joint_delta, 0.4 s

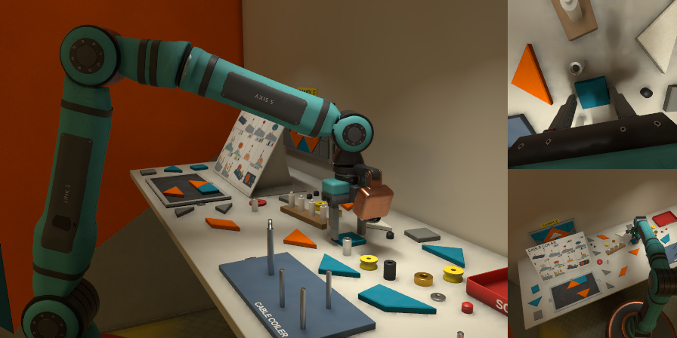R joints 43 9 103 0 68 67, 550 -449 26, 0 1 -100, 94 -33 0, 59. Camera -245 -1051 389, 64 74 -22, 75 -66 -3

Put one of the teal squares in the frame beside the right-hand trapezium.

R499502509497486502494
